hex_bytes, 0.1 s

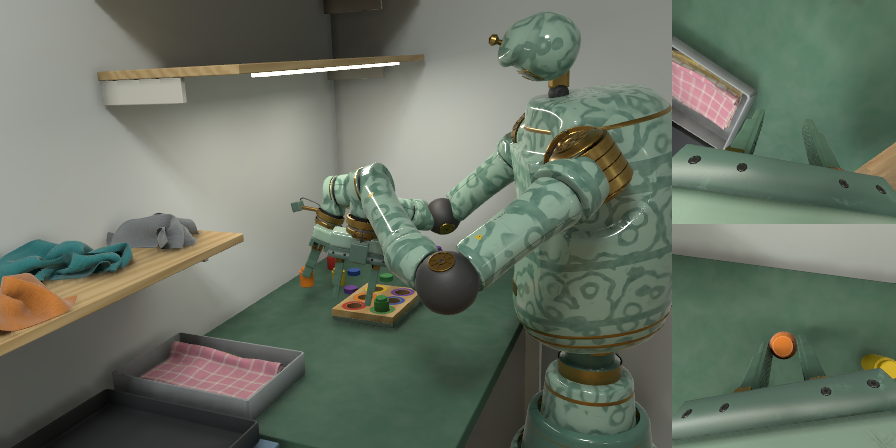R -93 490 1546, -42 91 2, 5 0 100, 33. L 8 429 1180, -21 98 3, 97 21 -12, 51. Base. Camera 579, -1 24 97, 100 5 0

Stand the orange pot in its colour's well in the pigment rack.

7357B27AD800800800C1C8008008008008008008A7800800800
